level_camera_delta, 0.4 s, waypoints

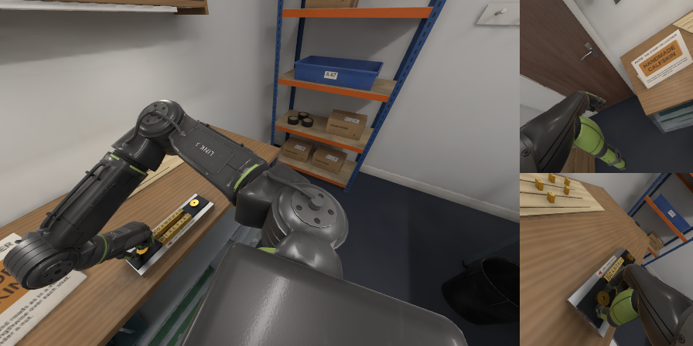R -332 489 217, 0 100 0, 29 0 96, 13, tips 16 28 124, 15 67 125, 6 45 63, -10 43 56, -22 42 51. L -428 193 -302, 0 100 0, 94 0 -34, 96, tips 15 12 123, 21 -106 124, 4 -106 125, -13 -107 122, -28 -104 102. Base. Head -70 42. Camera 537, 0 67 74, 100 0 0

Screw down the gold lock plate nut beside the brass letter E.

R500498501500425500506t499496500i501504500m500500500r500500500l501500500 L500500500500500500500 B500500500
